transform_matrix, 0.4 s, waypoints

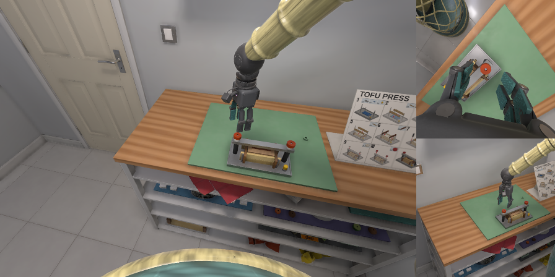R 681 -89 200, 1 0 -100, 95 31 0, 61. Base. Camera 131 3 641, 72 3 -70, 5 -100 0
matrix: -0.312 0.950 0.006 0.681 0.950 0.312 -0.003 -0.089 -0.005 0.005 -1.000 0.200; gripper: 0.061
base: 0.000 0.000 0.000

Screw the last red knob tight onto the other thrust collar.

matrix: -0.311 0.950 0.003 0.681 0.950 0.311 -0.004 -0.088 -0.004 0.001 -1.000 0.217
